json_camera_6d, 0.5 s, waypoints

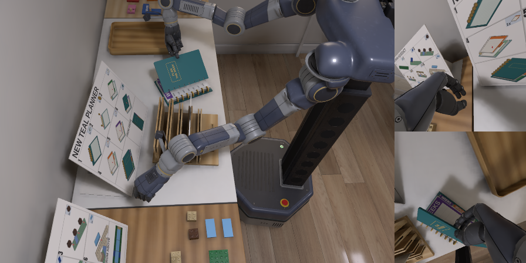R -92 -336 1385, 37 93 -3, -26 13 96, 0, tips 15 39 124, 25 52 125, 5 53 125, -10 43 56, -22 41 51. L -168 203 1043, -9 59 80, 86 -36 36, 8, tips 15 -36 125, 23 -58 126, 6 -58 125, -10 -40 66, -22 -39 59. Base. Camera 1075, 4 -57 -82
{"right": {"position": [-0.092, -0.336, 1.385], "rotation": [-0.895, 0.344, -0.286, -0.255, 0.132, 0.958], "gripper": 0.000, "thumb": [0.015, 0.039, 0.124], "index": [0.025, 0.052, 0.125], "middle": [0.005, 0.053, 0.125], "ring": [-0.010, 0.043, 0.056], "little": [-0.022, 0.041, 0.051]}, "left": {"position": [-0.168, 0.203, 1.043], "rotation": [-0.502, -0.724, 0.472, 0.860, -0.359, 0.364], "gripper": 0.008, "thumb": [0.015, -0.036, 0.125], "index": [0.023, -0.058, 0.126], "middle": [0.006, -0.058, 0.125], "ring": [-0.010, -0.040, 0.066], "little": [-0.022, -0.039, 0.059]}, "base": [0.000, 0.000, 0.000]}

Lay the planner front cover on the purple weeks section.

{"right": {"position": [-0.091, -0.330, 1.390], "rotation": [-0.897, 0.344, -0.277, -0.243, 0.140, 0.960], "gripper": 0.000, "thumb": [0.018, 0.060, 0.116], "index": [0.021, 0.040, 0.120], "middle": [0.005, 0.046, 0.121], "ring": [-0.010, 0.042, 0.056], "little": [-0.021, 0.041, 0.051]}, "left": {"position": [-0.168, 0.202, 1.043], "rotation": [-0.502, -0.725, 0.472, 0.860, -0.359, 0.363], "gripper": 0.008, "thumb": [0.014, -0.035, 0.124], "index": [0.023, -0.059, 0.126], "middle": [0.006, -0.058, 0.125], "ring": [-0.010, -0.040, 0.066], "little": [-0.022, -0.039, 0.059]}, "base": [0.000, 0.000, 0.000]}
